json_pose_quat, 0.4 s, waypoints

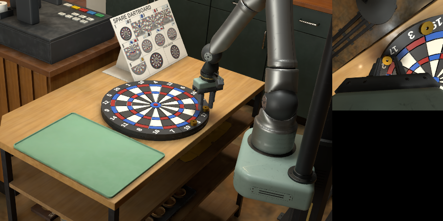R 311 -215 53, 0 0 -100, 74 67 0, 35. Base. Camera 75 1518 1029, 19 -84 -50, -96 -26 7
{"arm": {"position": [0.311, -0.215, 0.053], "rotation": [0.001, -0.407, -0.913, 0.001], "gripper": 0.035}, "base": [0.000, 0.000, 0.000]}

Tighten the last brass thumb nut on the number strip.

{"arm": {"rotation": [0.000, -0.359, -0.933, -0.002], "gripper": 0.020}}
